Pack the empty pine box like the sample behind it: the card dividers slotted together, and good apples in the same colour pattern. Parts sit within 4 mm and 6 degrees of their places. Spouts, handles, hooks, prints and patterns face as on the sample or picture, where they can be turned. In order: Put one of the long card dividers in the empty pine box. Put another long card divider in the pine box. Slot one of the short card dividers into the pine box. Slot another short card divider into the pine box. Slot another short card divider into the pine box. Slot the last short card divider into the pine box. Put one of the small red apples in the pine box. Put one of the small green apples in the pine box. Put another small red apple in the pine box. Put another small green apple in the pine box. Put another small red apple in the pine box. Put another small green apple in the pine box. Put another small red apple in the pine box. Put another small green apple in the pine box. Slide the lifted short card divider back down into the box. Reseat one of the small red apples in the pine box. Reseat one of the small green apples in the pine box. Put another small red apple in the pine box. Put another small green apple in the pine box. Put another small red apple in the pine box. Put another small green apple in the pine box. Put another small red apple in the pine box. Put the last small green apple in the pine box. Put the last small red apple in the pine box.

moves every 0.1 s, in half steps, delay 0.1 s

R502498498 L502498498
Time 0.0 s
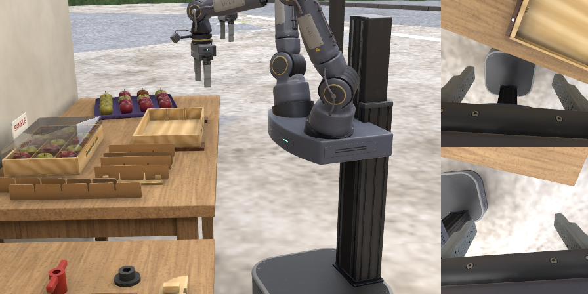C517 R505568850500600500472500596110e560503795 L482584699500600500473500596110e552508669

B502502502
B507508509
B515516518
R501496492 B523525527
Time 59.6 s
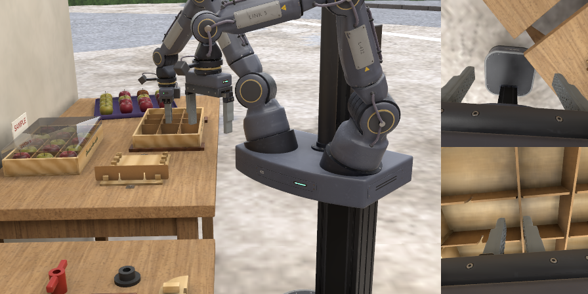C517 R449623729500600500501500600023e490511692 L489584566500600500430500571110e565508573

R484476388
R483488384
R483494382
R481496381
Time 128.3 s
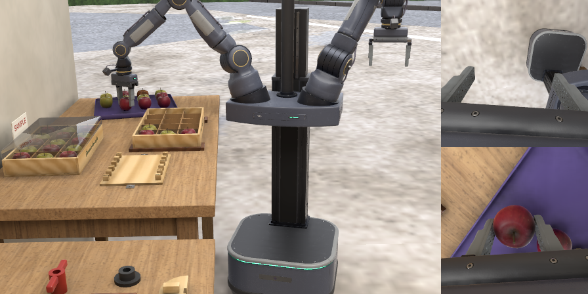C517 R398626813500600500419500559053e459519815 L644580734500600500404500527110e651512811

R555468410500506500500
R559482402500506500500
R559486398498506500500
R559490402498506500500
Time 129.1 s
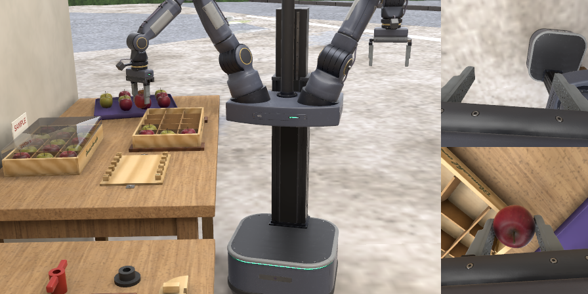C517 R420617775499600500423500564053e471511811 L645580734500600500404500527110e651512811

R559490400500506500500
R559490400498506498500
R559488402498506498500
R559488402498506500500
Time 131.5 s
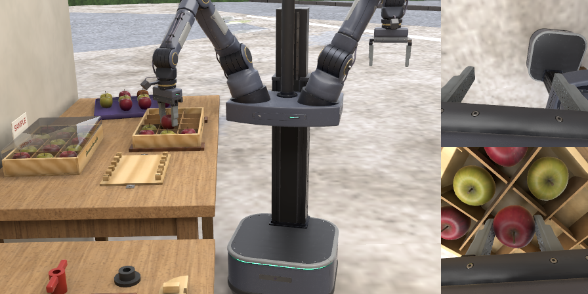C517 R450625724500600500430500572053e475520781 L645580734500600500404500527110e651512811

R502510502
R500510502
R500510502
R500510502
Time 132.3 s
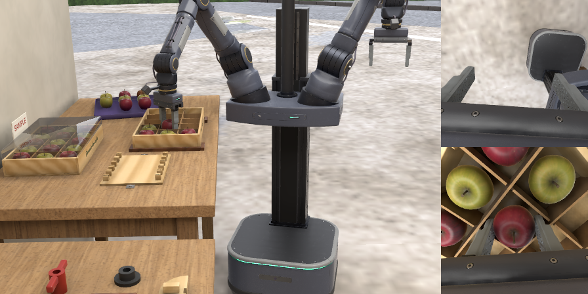C517 R450630724500600500430500572053e474521779 L645580734500600500404500527110e651512811

R500510502
R502510502
R500510502500500500510
R500508502500500500503
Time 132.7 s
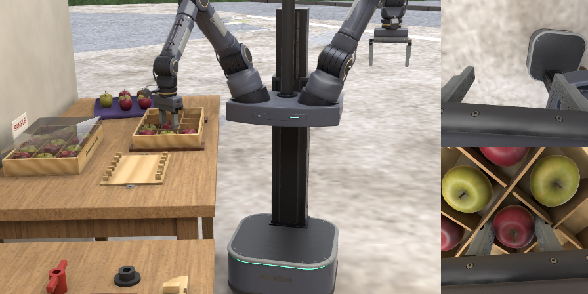C517 R450632724500600500430500572053e473522778 L645580734500600500404500527110e651512811

hold
hold
hold
hold
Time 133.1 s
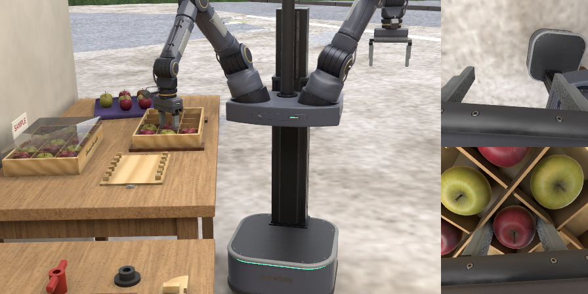C517 R450633724500600500430500572060e473523778 L645580734500600500404500527110e651512811

hold
hold
hold
R500476502
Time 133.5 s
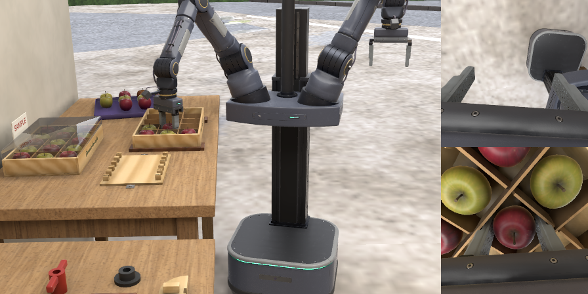C517 R450633724500600500430500572056e473523778 L645580734500600500404500527110e651512811

R499452504
R496430513
R493430531500502500500
R483444564500510500500
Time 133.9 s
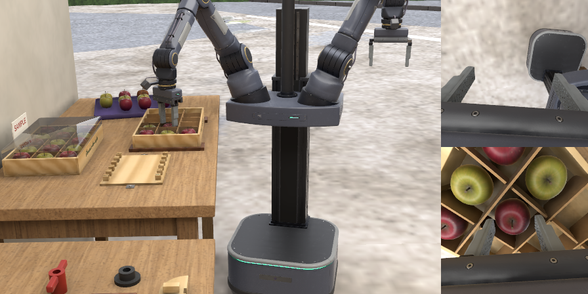C517 R449623725500600500430500572056e475519782 L645580733500600500404500527110e651512811

R473464591500520500512
R468480608500532500500
R468490610500538500500
R468496606500540500500
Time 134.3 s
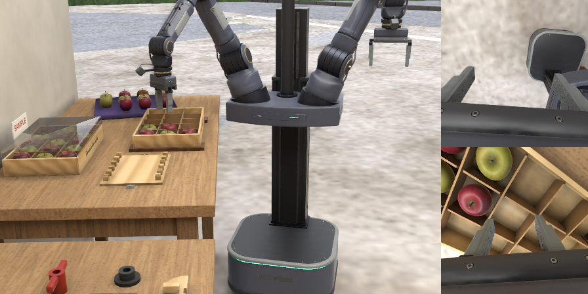C517 R444617744500600500443500582056e476512796 L645580734500600500404500527110e651512811

R468498606500540500500
R470498607500540498500
R468496606500540500500
R468496606500540500500
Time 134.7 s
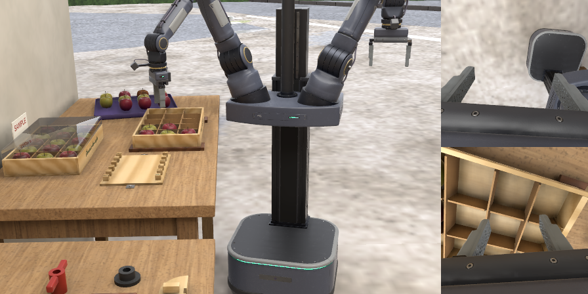C517 R437616765500600499469501595068e477508809 L645580734500600500404500527110e651512811

R468496606502540500500
R468498608502540500500
R468498606500538500500
R471498605500538500500
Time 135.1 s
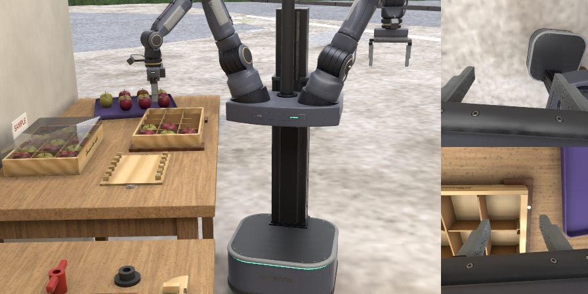C517 R431616787500600500497500600068e480506819 L645580734500600500404500527110e651512811

R468496606500540500500
R468496608500542500500
R468498608500540500500
R469498604502538500500
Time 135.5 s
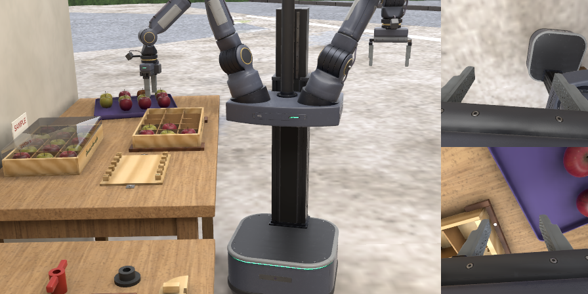C517 R424615809500600499525501597068e481505824 L645580734500600500404500527110e651512811

R469498604502540500500
R469498604500540500500
R468498608500540500500
R469498604500538500500
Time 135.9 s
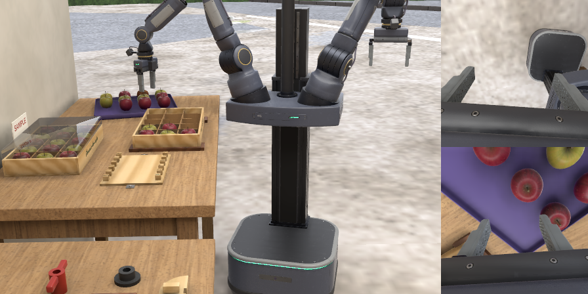C517 R418615830500600499551501586068e479507823 L645580734500600500404500527110e651512811

R469500602502538500500
R472508599502530500500
R476514587500520500500
R482522562
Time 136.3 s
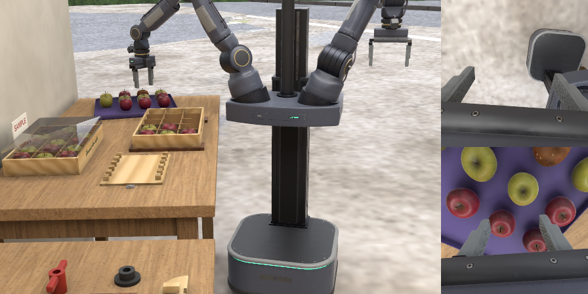C517 R412616850500600500570500572068e469512819 L645580734500600500404500527110e651512811

R490526537
R495520515 L502500500
hold
hold
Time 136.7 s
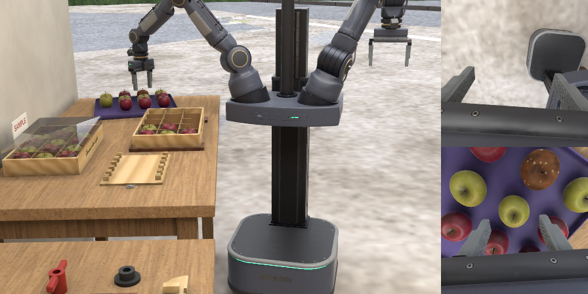C517 R410620857500600499571500570068e461517819 L644580734500600500404500527110e651512811

hold
R502498500
hold
R502498498
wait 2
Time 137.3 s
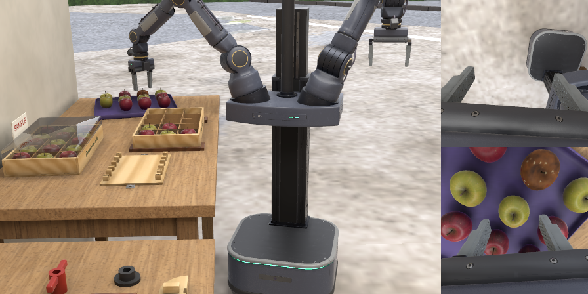C517 R410620857500600499571500570068e461517819 L645580734500600500404500527110e651512811

hold
R502516500
R502534498502502500500
R502550498
R500554498
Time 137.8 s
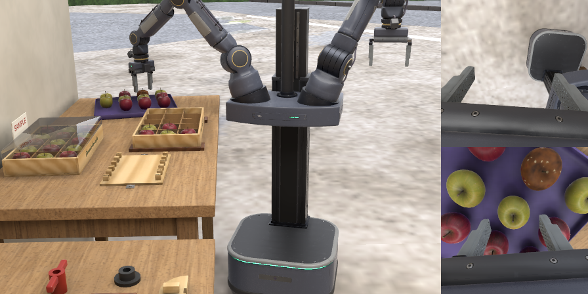C517 R410623857500600500572500570068e460518819 L645580734500600500404500527110e651512811

R500548502
R500536500
R502518500
hold
